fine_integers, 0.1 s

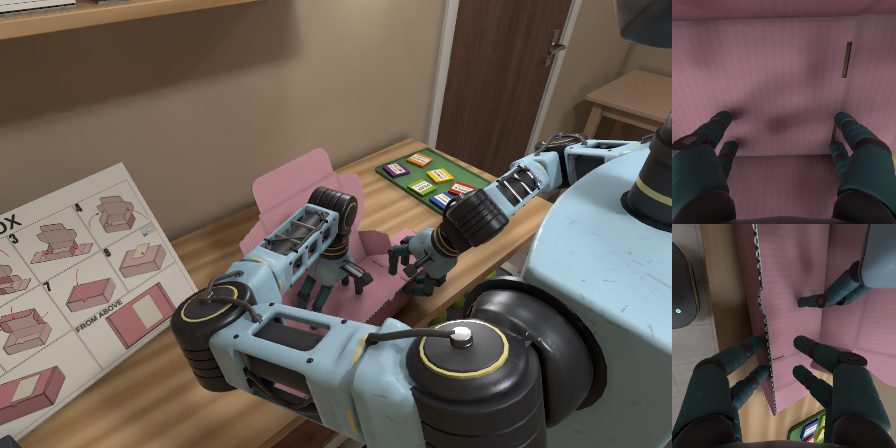R 370 -75 76, 50 3 -87, 86 7 50, 29, tips 19 -27 131, 19 18 130, -19 17 130, -19 -25 131. L 451 44 15, 1 0 -100, -9 100 0, 107, tips 18 61 131, 19 -62 131, -19 -61 131, -19 61 131. Base. Camera 7 426 659, 59 -52 -61, -66 -75 1
36951,-7459,7558,18600,20036,5300,2878,1879,-2736,13106,1857,1763,13006,-1857,1745,12977,-1857,-2537,13077,45130,4391,1481,-1383,31324,71,10665,1805,6094,13122,1857,-6191,13053,-1857,-6111,13068,-1857,6141,13124,0,0,0

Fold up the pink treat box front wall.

39539,-7435,6964,18117,19478,6150,0,1877,-329,12234,1857,-1055,11524,-1857,-1115,11501,-1857,779,11607,44966,4534,582,-1270,31369,-48,9147,1800,5893,13192,1857,-6036,13108,-1857,-6028,13102,-1857,6022,13087,-5,3,-1
